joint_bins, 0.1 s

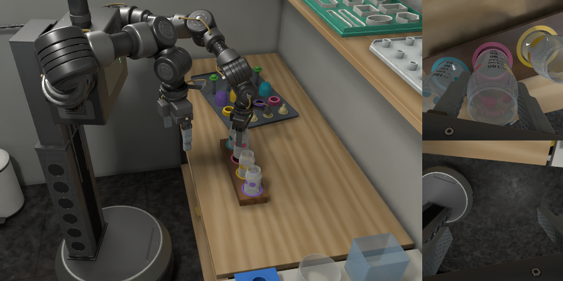R joints 155 48 -135 126 -74 36 -55, 394 -361 1180, 0 1 -100, 53 -85 0, 110. L joints 97 -14 -119 56 -67 23 -36, 584 -34 926, 0 0 -100, -31 -95 0, 56. Torso joints 762. Base. Camera 532 -1271 1855, -4 79 -61, 100 5 1

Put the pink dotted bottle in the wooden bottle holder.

128 128 128 128 128 128 128 255 125 127 126 126 130 127 127 118 128 128 128 128
